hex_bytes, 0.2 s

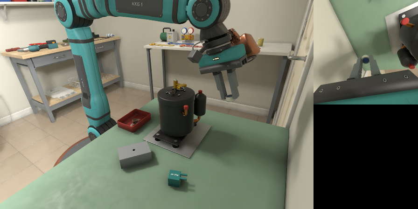R 186 213 444, 27 95 -18, -69 32 64, 21. Camera 407, -3 46 89, 100 7 0

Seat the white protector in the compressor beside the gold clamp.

7B08FB5EC7E07FD798D96
